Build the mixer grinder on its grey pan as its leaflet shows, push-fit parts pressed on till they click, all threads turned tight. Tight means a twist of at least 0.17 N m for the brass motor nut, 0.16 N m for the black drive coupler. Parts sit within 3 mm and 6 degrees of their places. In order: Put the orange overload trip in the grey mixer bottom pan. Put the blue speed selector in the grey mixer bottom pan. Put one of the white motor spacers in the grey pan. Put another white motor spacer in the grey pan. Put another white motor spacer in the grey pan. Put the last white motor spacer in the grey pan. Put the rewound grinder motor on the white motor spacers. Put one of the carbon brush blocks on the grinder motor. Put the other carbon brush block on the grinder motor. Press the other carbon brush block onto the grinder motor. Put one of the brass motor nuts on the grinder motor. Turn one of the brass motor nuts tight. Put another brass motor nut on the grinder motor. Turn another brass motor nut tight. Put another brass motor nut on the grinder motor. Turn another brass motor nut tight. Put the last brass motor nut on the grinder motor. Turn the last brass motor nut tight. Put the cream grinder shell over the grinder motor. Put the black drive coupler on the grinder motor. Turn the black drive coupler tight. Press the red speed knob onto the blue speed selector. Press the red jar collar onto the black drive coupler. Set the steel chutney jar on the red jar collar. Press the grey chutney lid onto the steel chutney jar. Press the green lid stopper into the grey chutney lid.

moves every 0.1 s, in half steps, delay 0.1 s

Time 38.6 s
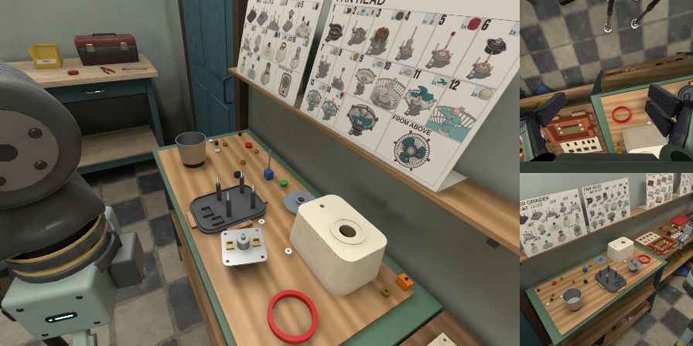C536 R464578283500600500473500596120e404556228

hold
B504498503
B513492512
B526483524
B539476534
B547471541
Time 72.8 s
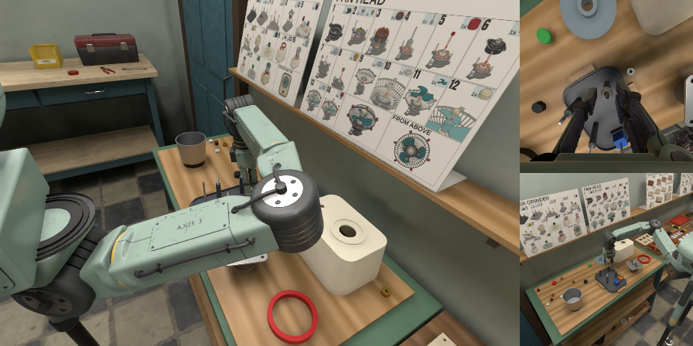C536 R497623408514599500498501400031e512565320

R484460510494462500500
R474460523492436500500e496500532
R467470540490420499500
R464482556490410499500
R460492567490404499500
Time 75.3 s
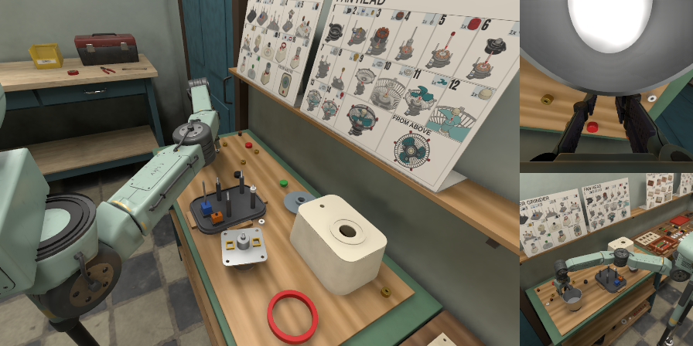C536 R453636495513598514428500570031e460583396

R503508505
hold
hold
R501516504502500501500
R504530508
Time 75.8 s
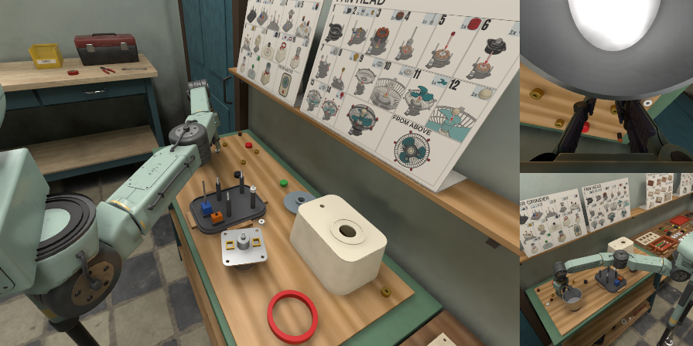C536 R453637496514598515425500566031e457584397

R506538508
R505530506
R503518503
hold
hold
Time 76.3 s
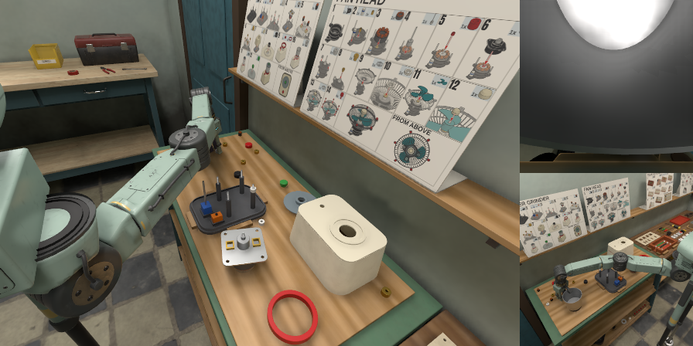C536 R454644497513598516425500566031e456588398

hold
R500500500501500498479
hold
hold
hold
hold
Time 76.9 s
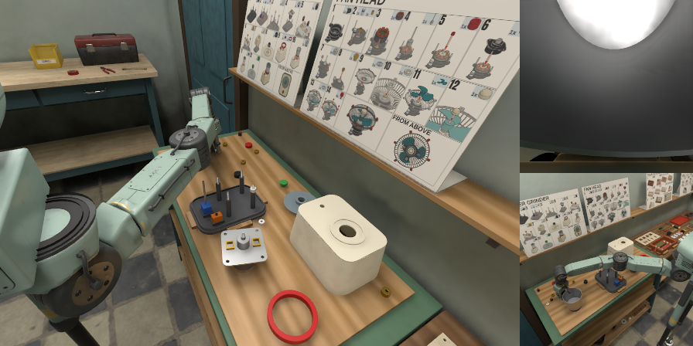C536 R454644497514598516425500566017e456588398

hold
hold
hold
R498492499
R495478496
R504464480
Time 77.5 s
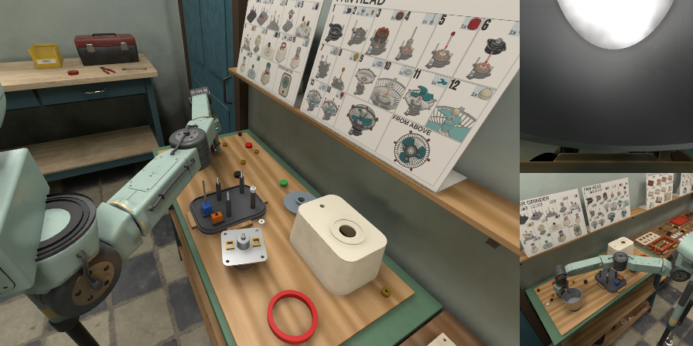C536 R454643497514598516425500566017e456587398

R522456457499500502500
R542454433
R548452414499502504500
R551452398e612476416
R552452388
